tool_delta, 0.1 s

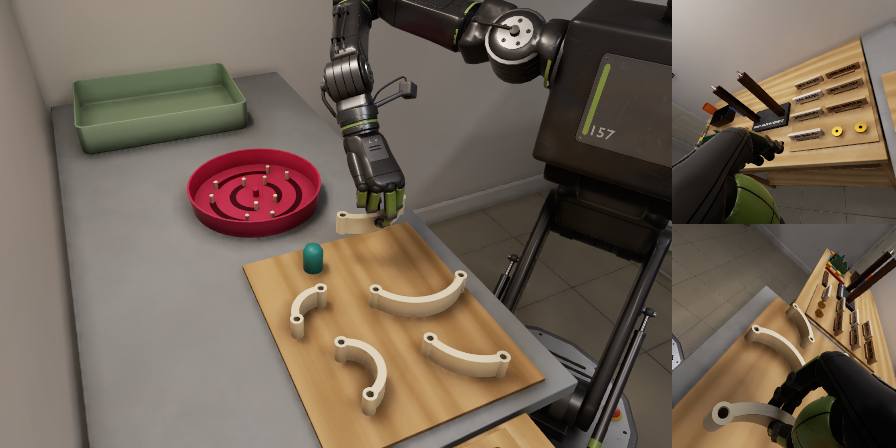R 83 518 689, -1 100 0, 44 0 -90, 6, tips 15 35 124, 24 55 126, 7 57 125, -10 40 58, -22 41 53. L 411 330 367, 0 100 -1, 57 0 82, 96, tips 15 12 123, 21 -106 124, 4 -106 125, -13 -107 122, -28 -104 102. Base. Camera 610, 1 62 79, 100 -2 0

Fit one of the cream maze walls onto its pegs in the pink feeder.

R492480491500500519494t502520493i498490496m499491496r500500500l500500499 L500500500 B500500500
